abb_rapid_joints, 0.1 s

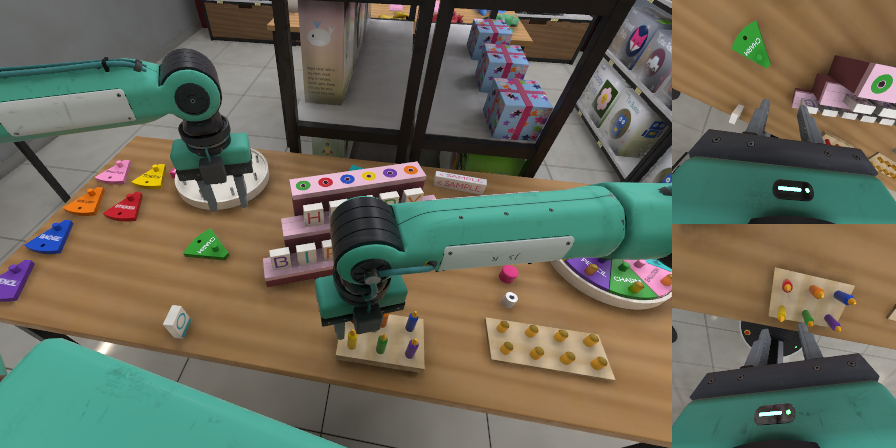R joints 87 8 -93 121 -95 89 -98, 348 63 914, 0 0 -100, 51 -86 1, 42. L joints 107 69 -104 122 96 -89 83, 470 337 987, 0 1 -100, 50 -87 -1, 42. Torso joints 600. Base. Camera 130 27 1389, 64 21 -74, 31 -95 0
T_ROB_R: MoveAbsJ [86.8,8.1,-93.3,120.6,-95.0,88.7,-97.7], vmax, fine, tool0;
T_ROB_R: g_MoveTo 41.8;
T_ROB_L: MoveAbsJ [107.5,68.6,-104.0,122.4,96.0,-89.2,82.9], vmax, fine, tool0;
T_ROB_L: g_MoveTo 41.8;
Set_torso [599.7];
Set_base [0.0,0.0,0.0];

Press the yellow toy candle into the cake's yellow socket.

T_ROB_R: MoveAbsJ [86.5,8.2,-93.7,120.5,-95.3,88.4,-97.8], vmax, fine, tool0;
Set_base [0.1,-0.1,0.0];
